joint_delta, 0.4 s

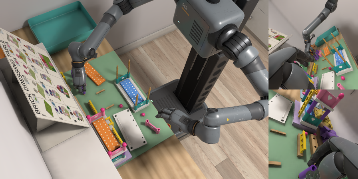R joints 44 36 -46 74 77 -55 -36, 650 -123 86, 0 0 -100, 45 89 0, 8, tips 17 34 123, 25 59 125, 6 58 124, -13 40 61. L joints -26 60 26 126 115 -69 -58, 396 308 247, 13 -32 -94, -36 87 -35, 96, tips 17 13 122, 29 -106 123, 6 -107 125, -18 -107 121. Torso joints 709. Base. Camera 860 647 1415, -29 -41 -86, -87 49 6

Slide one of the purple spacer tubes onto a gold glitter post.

R491562529623548420476492t501509497i500495499m500495498r500501497 L499500501501500500500500
